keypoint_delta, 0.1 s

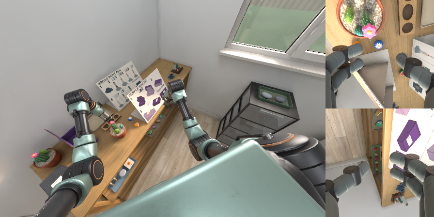R 44 582 536, -10 90 42, -85 -29 43, 27, tips 0 -23 145, 12 21 146, -12 22 146. L -363 577 403, 8 96 27, -70 -14 70, 44, tips 0 31 145, 12 -30 146, -12 -30 147. Base. Head -22 51. Camera 819, 0 78 62, 100 0 0

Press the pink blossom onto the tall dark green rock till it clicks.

R500500500500500500500500500t500500500i500500500m500500500 L495467493490486526496500523t500500500i500500500m500500500 B500500500
